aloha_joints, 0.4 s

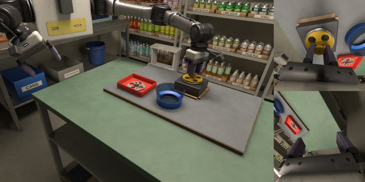R joints 82 69 -76 130 92 -70 79, 421 -235 203, 20 39 -90, -26 -86 -44, 94. L joints 85 33 -88 56 87 -87 -166, 682 316 114, 0 0 -100, -14 -99 0, 29. Torso joints 377. Base. Camera 1090 -397 468, -64 57 -51, 66 75 2
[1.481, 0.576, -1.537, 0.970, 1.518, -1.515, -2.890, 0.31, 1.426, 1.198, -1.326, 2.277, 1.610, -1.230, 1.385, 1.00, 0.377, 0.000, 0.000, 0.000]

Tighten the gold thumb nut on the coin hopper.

[1.482, 0.577, -1.537, 0.972, 1.518, -1.516, -2.889, 0.47, 1.425, 1.198, -1.326, 2.277, 1.610, -1.230, 1.385, 1.00, 0.377, 0.000, 0.000, 0.000]
